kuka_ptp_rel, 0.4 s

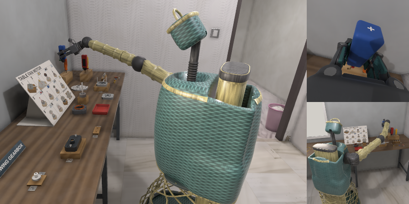R joints 99 28 97 31 114 46 -33, 1194 -352 1042, 79 40 -46, 45 -89 1, 41. Torso joints 422. Base. Camera -164 948 1397, 36 -85 -38, -91 -41 6

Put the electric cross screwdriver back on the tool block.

PTP_REL {A1 -0.73, A2 -0.08, A3 -0.22, A4 0.84, A5 -0.27, A6 -1.13, A7 0.59}
GRIP(31.6)
